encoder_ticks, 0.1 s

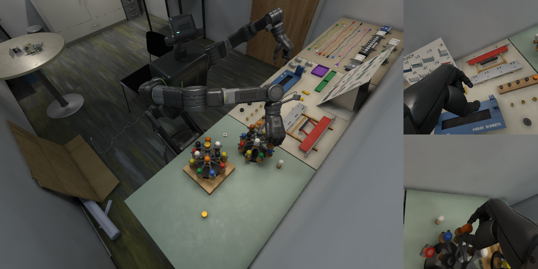R joints 121 -2 -111 56 -95 87 -87, 640 -7 190, 0 1 -100, 79 -61 -1, 9, tips 15 29 124, 16 62 126, 6 44 63, -10 42 56, -22 42 51. L joints 122 89 -75 115 94 -89 40, 399 403 279, 3 -20 -98, -99 -15 0, 19, tips 15 -23 125, 15 -71 126, 6 -43 74, -10 -41 66, -21 -39 60. Torso joints 202. Base. Camera 788 -553 913, -46 40 -80, 71 70 -6
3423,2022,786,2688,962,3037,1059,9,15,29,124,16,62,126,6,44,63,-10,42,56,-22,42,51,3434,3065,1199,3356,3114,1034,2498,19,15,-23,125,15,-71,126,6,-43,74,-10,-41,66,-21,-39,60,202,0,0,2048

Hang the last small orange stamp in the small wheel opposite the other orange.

3423,2022,785,2690,962,3035,1063,0,17,41,121,17,51,122,6,45,63,-10,42,57,-21,41,52,3434,3065,1199,3356,3114,1034,2497,20,15,-23,124,15,-71,126,6,-44,74,-10,-41,65,-21,-39,60,202,0,0,2048
